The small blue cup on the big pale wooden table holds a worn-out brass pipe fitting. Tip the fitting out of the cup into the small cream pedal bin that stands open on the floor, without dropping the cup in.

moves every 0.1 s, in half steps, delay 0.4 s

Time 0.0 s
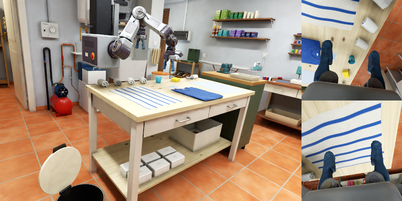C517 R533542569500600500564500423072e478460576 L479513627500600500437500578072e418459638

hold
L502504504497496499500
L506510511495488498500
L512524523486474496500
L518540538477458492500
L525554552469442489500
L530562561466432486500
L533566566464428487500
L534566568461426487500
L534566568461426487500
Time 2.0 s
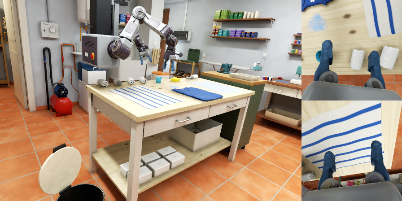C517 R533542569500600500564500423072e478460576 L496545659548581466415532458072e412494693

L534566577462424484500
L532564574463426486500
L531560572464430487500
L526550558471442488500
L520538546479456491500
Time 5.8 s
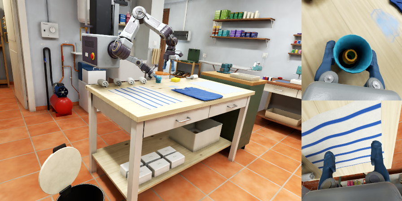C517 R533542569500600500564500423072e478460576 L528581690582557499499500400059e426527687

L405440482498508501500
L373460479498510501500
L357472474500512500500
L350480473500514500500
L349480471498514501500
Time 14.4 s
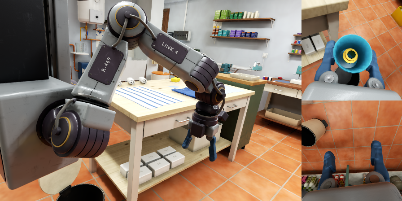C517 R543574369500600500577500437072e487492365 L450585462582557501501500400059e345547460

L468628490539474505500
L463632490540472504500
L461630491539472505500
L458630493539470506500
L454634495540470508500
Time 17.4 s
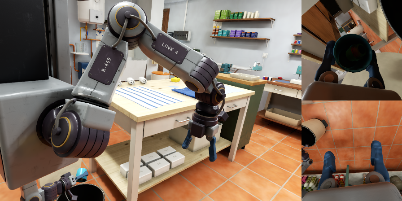C517 R543574369500600500577500437072e487492365 L426676455548519586424558529058e384614408

L500500500501500502500
hold
hold
hold
L500496500494498489500
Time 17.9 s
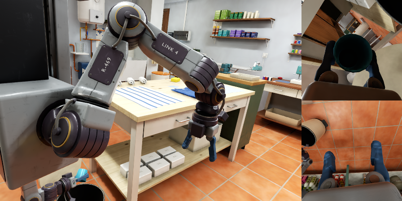C517 R543574369500600500577500437072e487492365 L426676455548519586419546535058e386614406

L500490500488494477500
L500482500475490457500
L500474500465486437500
L500466500455484420500e434494530
L498462501451480411500e432492513
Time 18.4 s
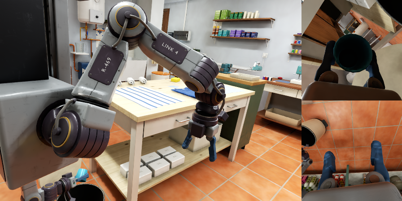C517 R543574369500600500577500437072e487492365 L426675455548519586420551533058e384614408

L498458501450480409500e430490496
L501456502451480406500e434488483
L501454502450480409500e437486475
L504450503449482412500e438484485
L510432506445488425500e427472516
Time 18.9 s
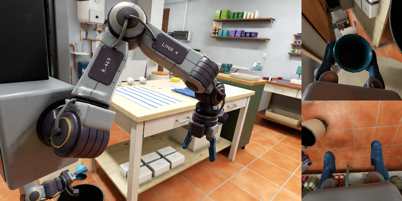C517 R543574369500600500577500437072e487492365 L426669455547520586458591502058e372612413

L522410511441496440500e419460556
L533382515438508460500
L541362514436518473500
L548350513433526481500
L551346511434528483500e443390632
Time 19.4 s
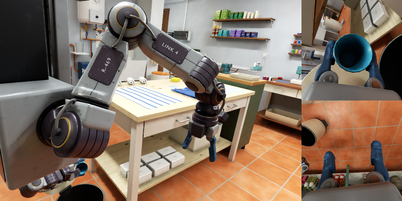C517 R543574369500600500577500437072e487492365 L427657456550525583516591463058e357608413

L548356509440528484500e456370632
L544368506446526488500e470350627
L539380505450524490500e486332618
L533386507451522492500e498338596
L524390512450520495500e506364567
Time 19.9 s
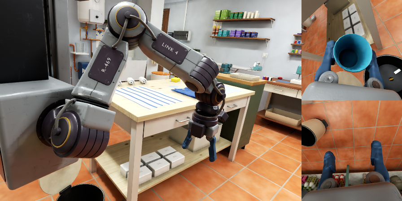C517 R543574369500600500577500437072e487492365 L437627459567548557521560423058e343589438

L520388517447520494500e508396541
L524378519444520496500e517424532
L525382518447518494500e519446524
L524402515457514496500e522464520
L516436509471510497500
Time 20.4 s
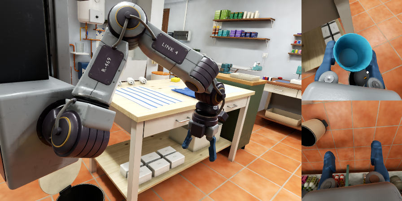C517 R543574369500600500577500437072e487492365 L446602460579556526511529405058e342561456

L509466504
hold
hold
hold
R500498500 L501498502
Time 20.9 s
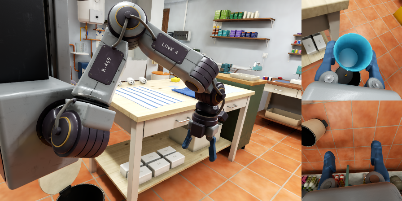C517 R543574369500600500577500437072e487492365 L450584462582557502502501400057e346553460

R500492500e500492500 L501492502e500492500
R500478500e500478500 L500478500e500478500
R500460500e500462500 L500460500e499462498
R500444500e498450496 L500444500e500450500
R500434500e495444496 L500434500e500444500
R500438500e498444496 L500438500e500444500
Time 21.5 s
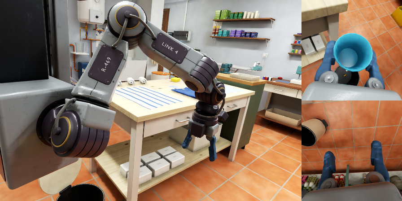C517 R543573369500600500577500437072e487491365 L450582462582557501501500400057e346552460

R500444500e500446500 L500444500e500446500
R500446500e500446500 L500446500e500446500
R500448500e503448501 L500448500e500446500
R500446500e500446500 L500446500e500446500
R500448500e500446500 L500448500e500446500
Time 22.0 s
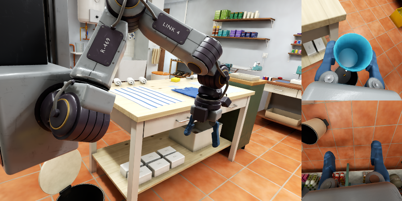C517 R543561369500600500577500437072e487480364 L450570462582557501501500400057e346541460

R500448500e503446501 L500448500e500448500
R500458500e505448504 L500458500e499448498
R500472500e505462504 L500472500e499462498
hold
hold
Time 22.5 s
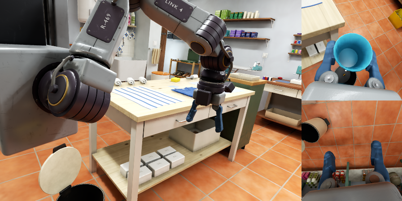C517 R543550369500600500577500437072e487468364 L450558462582557501501500400057e346530460

R500498500 L500498500
hold
hold
hold
hold
B502502500
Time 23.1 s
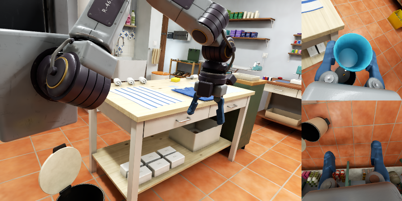C517 R543546369500600500577500437072e487464365 L450555462582557501501500400057e346525460

B505506499
B509510498
B513514498
B517519498
B521523497
B525527496
B528530495
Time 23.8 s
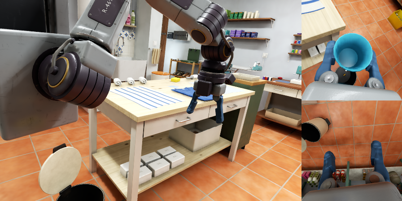C517 R543546372500600500577500436072e487464369 L450555466582557501501500400057e345525465

B531534495
B534537495
B537540495
B540543494
B543546493
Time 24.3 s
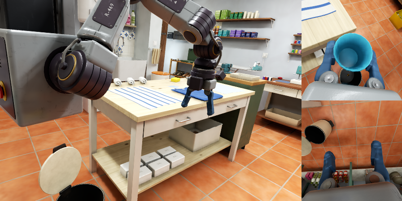C517 R540546388500600500576500435072e484464387 L449555483582557500500500400057e344525485

B545549493
B547551493
B549552492
B550554492
B551555492
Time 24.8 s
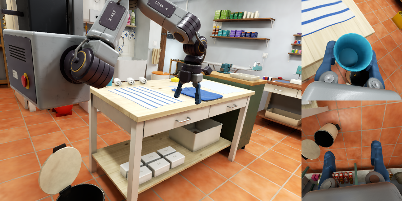C517 R537546415500600500575500434072e480464416 L447555511582557498498500400057e343525517

B552557492
B554558492
B554558491
B554558491
B554558492
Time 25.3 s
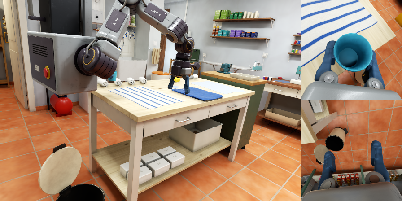C517 R533546449500600500573500432072e477464452 L446555548582557496495500400057e342525557

B554558492
B553557492
B551556492
B550554492
B549553492
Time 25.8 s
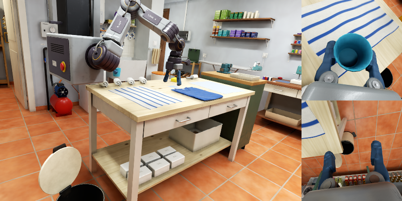C517 R531546486500600500571500430072e474464491 L446555587582557494492500400057e343525599

B548551493
B545549493
B543546493
B540543493
B538541494
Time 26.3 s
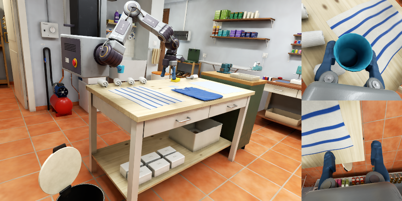C517 R529546520500600500569500428072e473464526 L448555624582557491489500401057e344525639

B534538495
B531534496
B528530496
B525527496
B522524496
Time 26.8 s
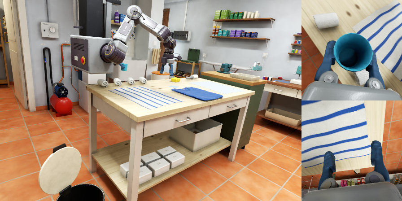C517 R528546548500600500567500426072e472464555 L450555654581557489487500401057e346525670

B518520497
B514512498
B509504499
B506500499
hold
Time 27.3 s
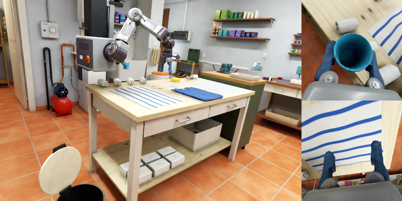C517 R528546566500600500566500425072e472464572 L451555673581557488485500401057e348525689

hold
hold
hold
hold
L503500501
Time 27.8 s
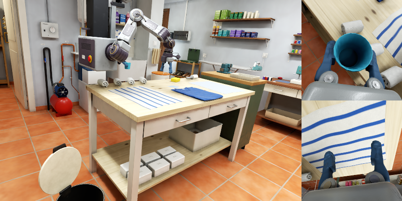C517 R530546570500600500566500425072e474464574 L453555677581557488485500401057e350525692

L520502503
L545506508500498500500
L585510516500496500500
L620514522500492500500
L646518527500490500500
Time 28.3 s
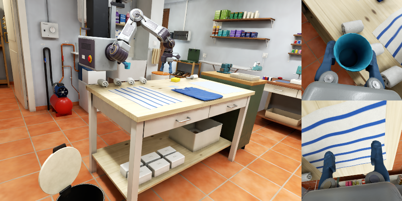C517 R530546569500600500566500425072e474464574 L453555677581557488485500401057e350525692

L658518530502490499500e660538508
L663518530502490499500
L662518528502490499500
L662518528502490499500
L660520529502490499500
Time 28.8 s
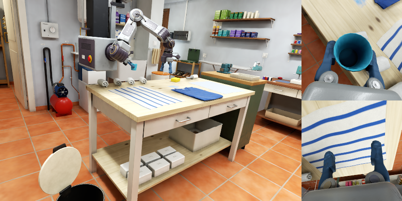C517 R530546569500600500566500425072e474464575 L474557681582557490488499401057e375533697

L656522531502490499500
L646526529502488499500
L613542522
L575562514
L536580508
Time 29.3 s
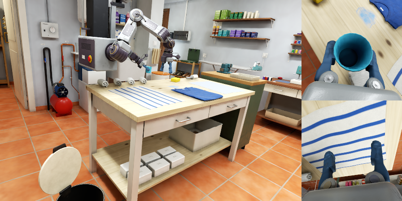C517 R530546569500600500566500425072e474464575 L508562687582557494494499400057e407533690

L514588506
L504578503502498499500
L501562502
L500540500
L498526501
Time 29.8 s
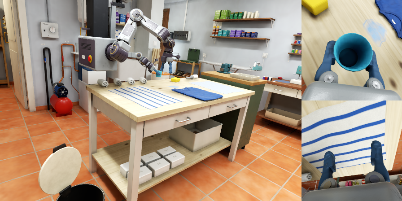C517 R530546569500600500566500425072e474464575 L527573690582557498498500400057e425534677

hold
hold
L500502500
hold
hold
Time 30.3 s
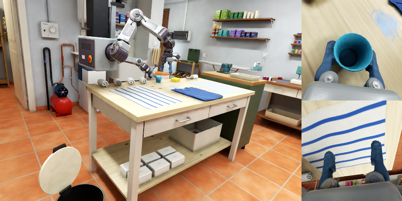C517 R530546569500600500566500425072e474464574 L527584690582557499499500400057e426538674

hold
L500500500500500500515
L498498501
L497498499
L496496500
L488492499
L478486500
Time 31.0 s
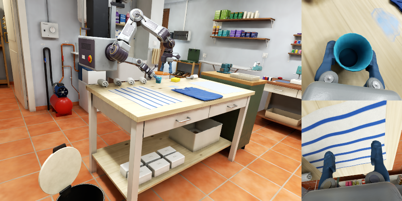C517 R530546569500600500566500425072e474464574 L527584690582557499499500400059e426538674

L458472502
L442458501e427508559
L436440502e424498558
L439424500e436484550
L454408502e454470538
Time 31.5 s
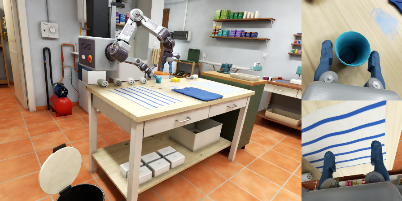C517 R530546569500600500566500425072e474464574 L524582690582557499499500400072e421539679

L467402502
L480414501
L488436499
L495464498
hold
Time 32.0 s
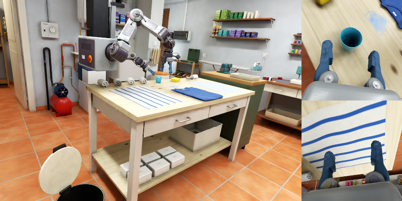C517 R530546569500600500566500425072e474464574 L512566691582557500499501400072e408536689

hold
L500498500
hold
hold
hold
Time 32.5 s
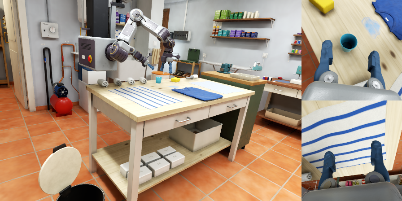C517 R530546569500600500566500425072e474464574 L511558691582557499499500400072e407532691

hold
hold
hold
hold
hold
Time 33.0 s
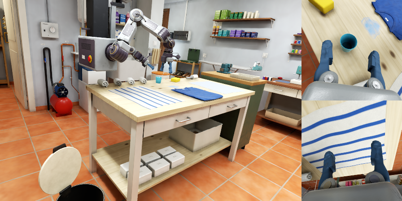C517 R530546569500600500566500425072e474464574 L511558691582557499499500400072e407532691

hold
hold
hold
hold
hold
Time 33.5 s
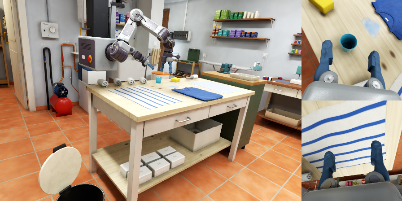C517 R530546569500600500566500425072e474464574 L511558691582557499499500400072e407532691

done
